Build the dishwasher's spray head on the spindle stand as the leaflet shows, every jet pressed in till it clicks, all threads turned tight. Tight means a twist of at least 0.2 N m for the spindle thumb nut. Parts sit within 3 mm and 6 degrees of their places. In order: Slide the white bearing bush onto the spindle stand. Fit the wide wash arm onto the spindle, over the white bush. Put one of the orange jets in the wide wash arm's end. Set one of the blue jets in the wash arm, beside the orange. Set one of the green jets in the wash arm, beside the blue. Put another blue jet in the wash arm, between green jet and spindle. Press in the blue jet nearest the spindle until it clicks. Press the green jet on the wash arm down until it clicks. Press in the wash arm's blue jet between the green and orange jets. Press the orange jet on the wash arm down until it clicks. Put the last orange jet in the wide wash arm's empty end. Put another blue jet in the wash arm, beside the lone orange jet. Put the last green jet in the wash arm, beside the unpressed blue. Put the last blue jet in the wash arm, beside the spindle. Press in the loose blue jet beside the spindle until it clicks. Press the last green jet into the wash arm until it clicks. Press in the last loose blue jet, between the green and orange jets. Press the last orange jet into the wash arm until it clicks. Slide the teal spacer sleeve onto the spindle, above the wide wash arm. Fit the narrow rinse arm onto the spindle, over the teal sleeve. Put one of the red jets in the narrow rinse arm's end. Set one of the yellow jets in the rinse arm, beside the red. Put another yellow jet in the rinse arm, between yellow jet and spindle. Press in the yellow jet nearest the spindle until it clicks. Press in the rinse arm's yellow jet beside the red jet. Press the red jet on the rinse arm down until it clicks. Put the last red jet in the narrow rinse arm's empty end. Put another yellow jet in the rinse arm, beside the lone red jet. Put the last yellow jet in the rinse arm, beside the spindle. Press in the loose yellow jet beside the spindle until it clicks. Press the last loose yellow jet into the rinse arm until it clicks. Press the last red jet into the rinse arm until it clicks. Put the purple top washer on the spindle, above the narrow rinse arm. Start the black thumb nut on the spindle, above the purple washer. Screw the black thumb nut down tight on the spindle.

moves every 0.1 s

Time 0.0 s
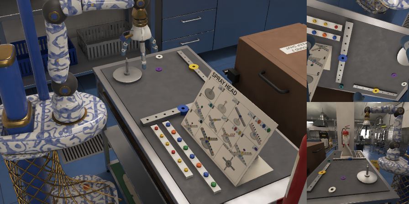C538 R487714606499600500482500598142t500418647i571541647m429541647e406658595

hold
R500497500
R500490500e500491500
R500482500e500482500
R500478500e500478500
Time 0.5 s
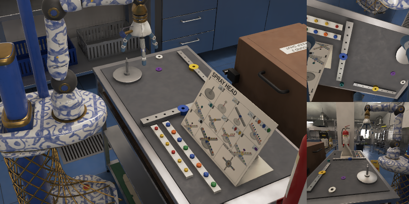C538 R487708606500600500482500598142t500418647i571541647m429541647e406654595

R500480500e500479500
R500485500e500482500
R500492500e500490500
hold
R500500500
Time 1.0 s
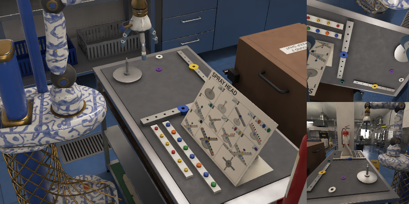C538 R487703606499600500482500598142t500418647i571541647m429541647e406647595

hold
hold
B503501505
B510503518
B519505535
B528507550
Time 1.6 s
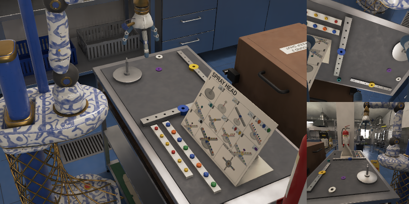C538 R490703613500600500477500597142t500418647i571541647m429541647e410647598

B532509558
B533510560
B529509553
B522506540
B513503523
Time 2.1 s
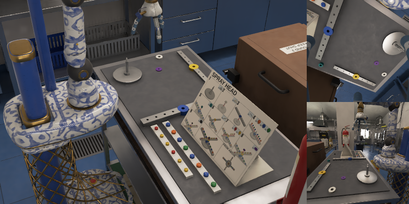C538 R498703640499600500458500591142t500418647i571541647m429541647e423647610

hold
B503501501
B505501499
B507501499
B508501499
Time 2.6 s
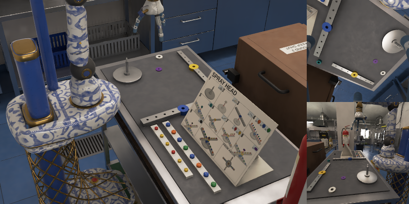C538 R500703643499600500457500590142t500418647i571541647m429541647e425647612

B509501500
B509500500
B508500500
B506501500
hold
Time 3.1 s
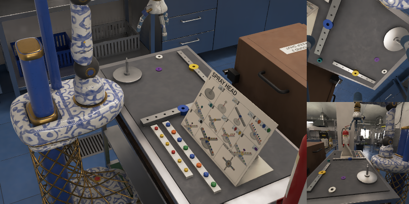C538 R504703645499600500457500590142t500418647i571541647m429541647e429647614

hold
hold
hold
hold
hold
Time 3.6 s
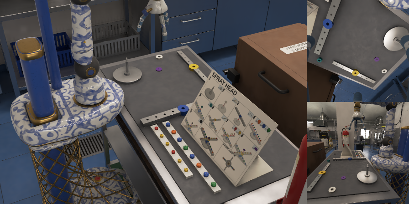C538 R504703645499600500457500590142t500418647i571541647m429541647e429647614

hold
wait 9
R501509517t500505500i496498500m504498500
R501519535t500510500i491495500m509495500
R502525544t500511500i490494500m510494500
R501526544t500510500i491495500m509495500
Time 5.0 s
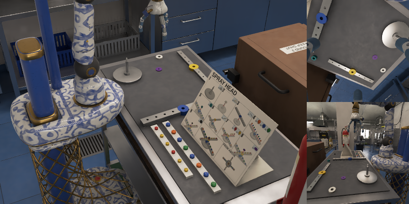C538 R504710657499600499457500590128t500428647i562536647m438536647e433647617

R501528543t500507500i491495500m509495500
R501528542t500505500i491495500m509495500
R502529543t500505500i491495500m509495500
R502530542t500506500i491495500m509495500
R502532541t500507500i491494500m509494500
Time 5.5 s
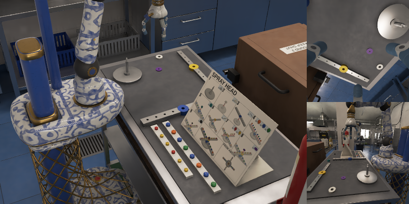C538 R505726680499600499457500590101t500438647i549529647m451529647e444650628

R501532541t500508500i491494500m509494500
R501532541t500508500i490494498m510494498
R502533540t500508499i490494493m510494493
R502533539t500508499i490495490m510495490
R501534539t500508499i495498494m505498494
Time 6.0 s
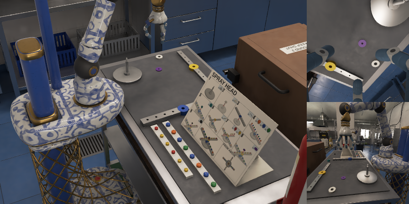C538 R506744701499600499457500590068t500450646i533519641m467519641e455658642

R501535539t500511494i497499496m503499496
R502536539t500512491
R502536537t500508498i493495496m507496496
R502536536t500499501i500500499m500500499
R501537536t500501497i501500500m499500500
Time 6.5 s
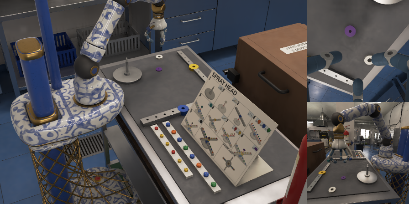C538 R506763722499600499457500590051t500463642i527516635m472516635e464671659

R501538536t500507496i494497498m506496498
R502537534t500501498i502501501m498501501
R502537532502500498500t500499499
R502534528
R502528523501500499500
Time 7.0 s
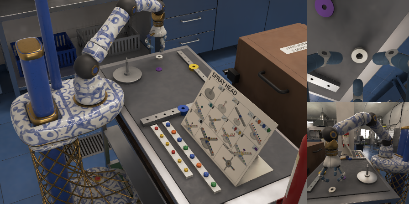C538 R507783739500600500457500590054t500465637i530517637m470517637e468690674

R501516513
hold
hold
hold
hold
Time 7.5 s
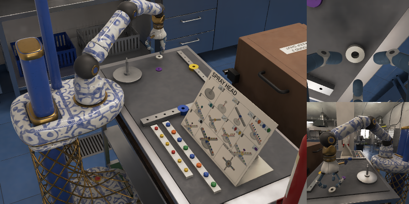C538 R507787743500600500457500590055t500465637i531518637m469518637e469695676

hold
hold
R501499500
hold
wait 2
R500513498
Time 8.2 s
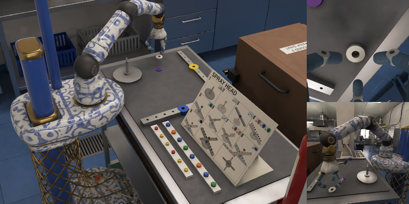C538 R507788743500600500457500590055t500465637i531518637m469518637e469695676

R500525497
R500525498
R500518499
R500515499
R500513499
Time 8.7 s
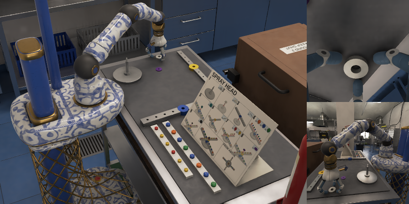C538 R507799742500600500457500590055t500465637i531518637m469518637e470700678

hold
R500505500
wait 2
Rt500506496i495497496m504497496
hold
Ri495497497m504497497
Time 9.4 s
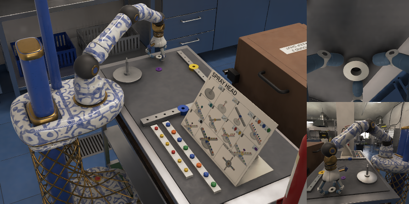C538 R507800742500600500457500590048t500469633i528516633m472516634e471701678

Rt500501499i496498499m504498499
Ri496498500m505498500
Rt500501500i496498500m505498500
Rt500502500i496498500m505498500
Rt500502500i496498500m504497500
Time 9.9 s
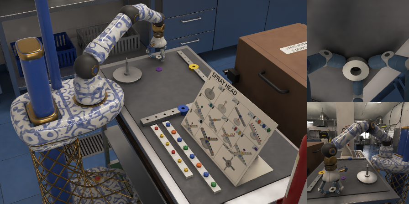C538 R507800742500600500457500590039t500471632i523513632m477513633e471701678

Rt500505500i496498500m504497500
Rt500505500i496498500m500499500
Rt500501500i500499500m501499500
Rt500502499i497498498m504497498
Rt500502498i496497497m506496497
Rt500504498i495496497m507496497
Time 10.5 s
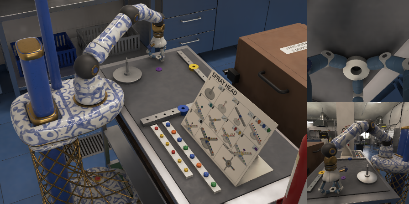C538 R507800742500600500457500590033t500473632i520512632m480512632e471701678

R500498500m506497497
R500495500i495497498
R500493500
R500492499
R500489500
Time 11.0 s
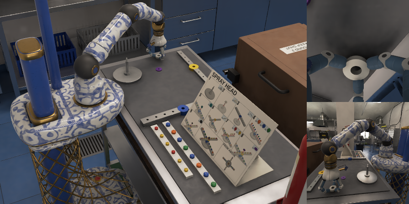C538 R507797741500600500457500590033t500473632i520512632m480512632e470699678

R500483500
R500478500
R500475499
R500478500m504496498
hold
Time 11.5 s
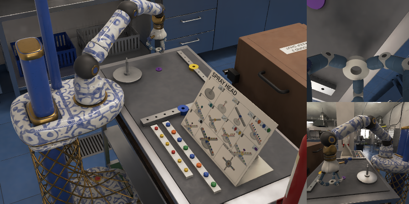C538 R507786741500600500457500590033t500473632i520512632m480512633e469694675

hold
R500500500
hold
R494494494
R484484483
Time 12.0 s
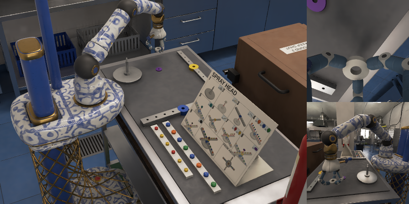C538 R505785740500600500457500590033t500473632i519512632m480512633e469692675

R476476474
R472473469e479456476
R471475468
R471477468
R469479466
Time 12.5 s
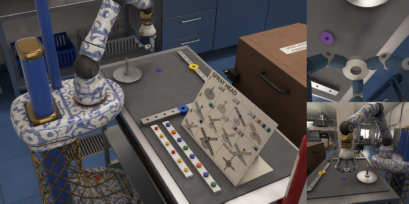C538 R490772724501600501457499590033t500473632i519512632m480512633e458670661

R468481465
R468483465
R468486465499500500500
R467489465
R467493465
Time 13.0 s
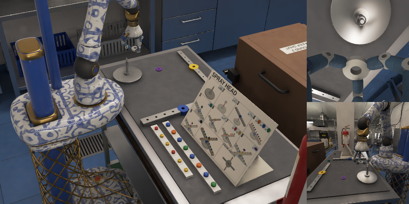C538 R473764705502600501457500590033t500473632i519512632m480512633e445655645

R470497468
R474501472
R482502480
R492501490
hold
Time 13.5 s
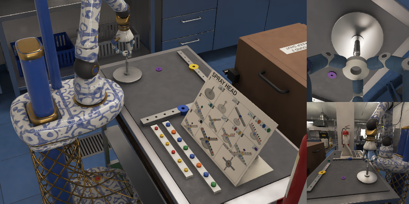C538 R463764694501600501457500590033t500473632i519512632m480512633e438650635

R500500500
hold
hold
R500511501
R500522501
R501524501
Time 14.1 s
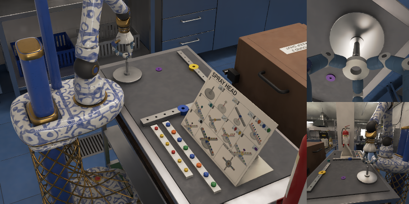C538 R463769695501600500457500590033t500473632i519512632m480512633e440652638

R500521500
R500518500
R500518500
R500521500
R500524500
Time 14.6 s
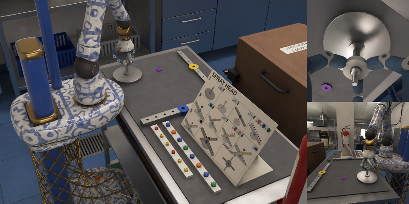C538 R463780695501600500457500590033t500473632i519512632m479512633e444655645

R500525500
R500524500501500500500
R500520500
R500515500
R500508500
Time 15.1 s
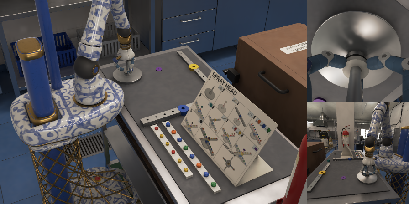C538 R463792695501600501457500590033t500473633i519512632m479512633e448660653

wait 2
Rt500503499i497498499m504498498
Rt500501500i499499500m501499500
Rt500499500i501500500m499500500
Rt500499500i501501500m499501500
Rt500498500i502501500m498501500
Rt500497500i502501500m498501500
Rt500494502i506504500m494503500
Rt500494503i508504502m493504502
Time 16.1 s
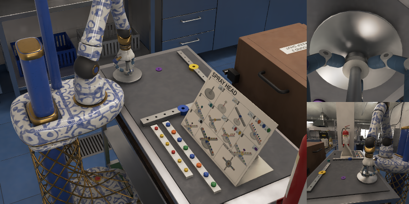C538 R463792695501600501457500590041t500468633i523513633m476514633e448660653

Rt500498501
Rt500500501i504502502
R500499500t500501500
R500490500
R500479500
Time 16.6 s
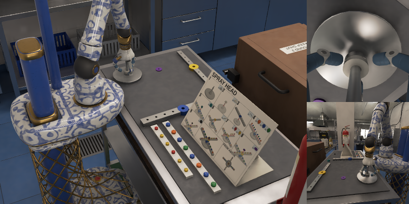C538 R463791695501600501457500590052t500466635i529517635m471517635e448659652

R500470499
R500466499
R500464500
R500463500
R500462500
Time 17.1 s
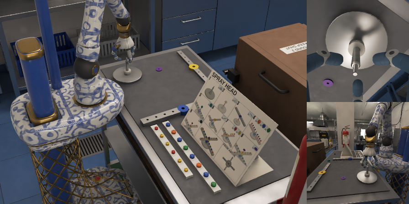C538 R463772695501600501457499590052t500466634i529517635m471517635e441652639

R500466500
R500478500
hold
hold
hold
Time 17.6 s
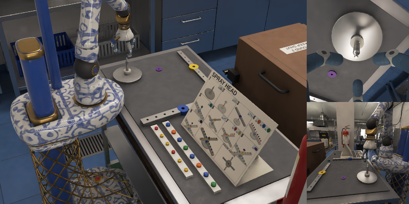C538 R463763694501600501457500590052t500466634i529517635m471517635e438650634

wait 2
Rt500497502i502501502m498501502
Rt500488509i511506509m489507509
Rt500472513i526515513m474515513
Rt500460509i535520509m465520509
Rt500467503i530517502m470517502
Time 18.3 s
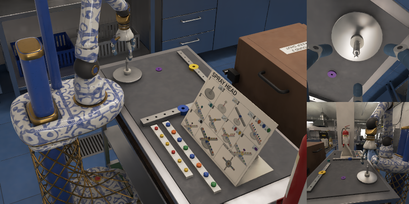C538 R463763695501600501457500590108t500439648i554531648m446531648e438650634

Rt500479499
Rt500492499
hold
Rt500499500
hold
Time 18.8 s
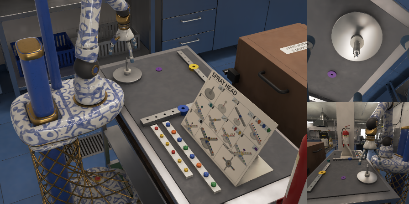C538 R463763695501600501457500590142t500418647i571541646m429541646e438650634

R507499492500501500500t500507500i494497500m505497500
R521498477500502500500t500513500i490494500m510494500
R531498464500505500500i489494500m511494500
R535498459500508500500t500509499i490494500m510494500
R535500459499511500500t500506500i490494500m510494500
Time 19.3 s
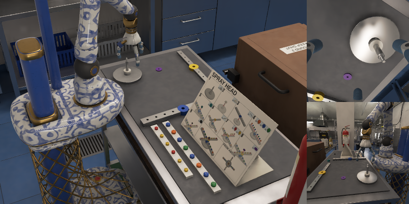C538 R475762682501600501464499593121t500431647i559534647m441534647e438649628

R537502459499514500500t500505500i490494500m510494500
R537503459499516500500t500505500i490494500m510494500
R537504459500518500500t500507500i491495500m509495500
R535506461500519500500t500508500i496498500m504498500
R535507462499519500500t500509500i497498500m504498500
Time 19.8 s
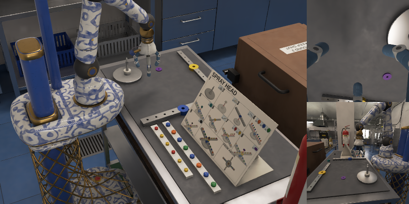C538 R494764660500600502494498600093t500441647i545526647m454526647e442649624

R534507463499519499500t500509500i498499500
R533508463499519499500t500499500i494497500m506497500
R534509463499519500500t500498500i499500500m501500500
R535511462499519500500t500502500e525508505
R535513462499518500500t500505500i497498500m503498500e526510505
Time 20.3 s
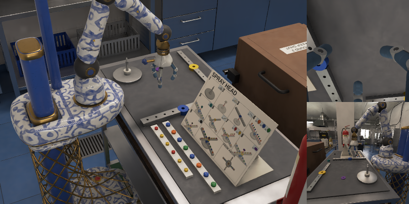C538 R513769639500600501529499596085t500446647i542525647m458525647e453652625

R535514462499517499500t500501500i501500500m499500500e529512502
R535515462500516499500t500501500e531514499
R535517462500514499500
R531518466500510499500
R527517471499506499500
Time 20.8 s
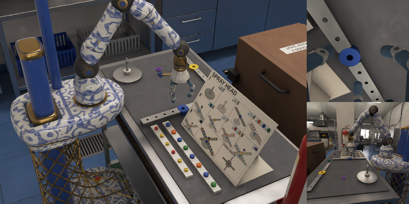C538 R531778619499600501553500585084t500449647i543525647m457525647e470660624

R519512480499503499500
R508505492
hold
hold
R500500500
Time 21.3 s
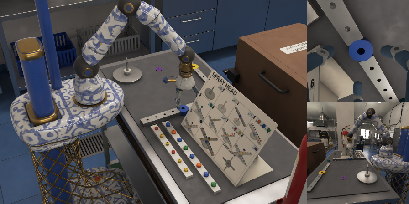C538 R536781614500600500556500583084t500449647i543525647m457525647e475664623

R501502500
R500510501
R499519502
R499520501
R500515501
